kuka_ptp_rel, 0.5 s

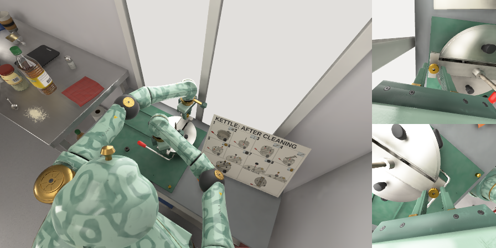R joints 72 -18 -73 68 102 -127 -14, 416 153 117, 0 -1 -100, -68 -74 1, 31. L joints 99 10 -116 43 135 -87 139, 641 151 118, 1 0 -100, -99 12 -1, 31. Torso joints 308. Base. Camera 120 -118 966, 47 24 -85, 50 -87 2

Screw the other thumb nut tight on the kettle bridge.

R: PTP_REL {A1 0.74, A2 0.56, A3 -1.07, A4 0.72, A5 0.36, A6 1.33, A7 11.74}
R: GRIP(15.9)
L: PTP_REL {A1 -0.74, A2 0.36, A3 2.45, A4 0.04, A5 -1.82, A6 -1.15, A7 -10.99}
L: GRIP(15.9)
